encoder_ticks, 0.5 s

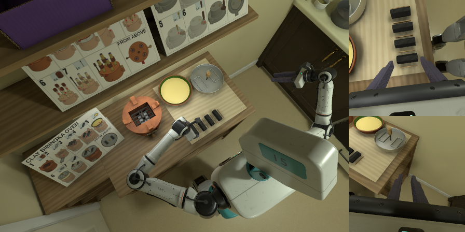R joints -14 54 55 112 -94 97 -26, 393 -493 194, 60 29 -74, 42 -91 -1, 26. L joints 72 43 -79 117 -96 74 -15, 392 63 70, 2 -37 -93, -100 -5 0, 84. Torso joints 384. Base. Camera 180 311 1229, 28 -16 -95, -51 -86 0
1885,2657,2678,3317,976,3147,1748,26,2870,2540,1151,3385,953,2885,1874,84,384,0,0,2048

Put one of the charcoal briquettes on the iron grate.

1885,2657,2678,3317,976,3147,1748,26,2834,2511,1124,3363,900,2854,1880,96,384,0,0,2048
